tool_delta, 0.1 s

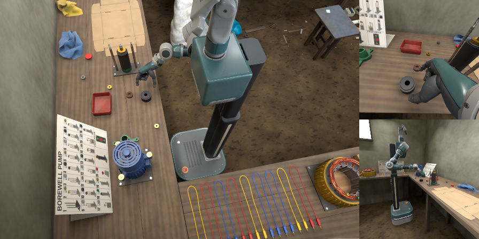R -157 1153 767, -5 86 -50, -100 0 9, 53, tips 15 0 124, 15 93 126, 6 43 74, -10 40 66, -21 39 60. Base. Camera 2036, 2 90 43, 100 -3 0

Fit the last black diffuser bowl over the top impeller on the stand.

R505499516500500500501t500499500i500501500m500501499r500500500l501500499 B500500500
